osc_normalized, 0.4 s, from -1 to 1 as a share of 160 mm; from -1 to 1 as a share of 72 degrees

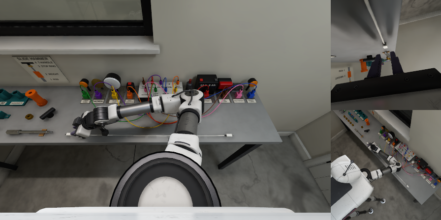R 536 435 855, 0 81 -58, -100 -1 -1, 24. Base. Head 0 55. Camera 243 0 1445, 57 0 -82, 0 -100 0

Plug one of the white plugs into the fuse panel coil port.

[-0.003, 0.010, -0.007, 0.000, 0.000, 0.000, 0.57, 0.000, 0.000, 0.000, 0.000, 0.000]
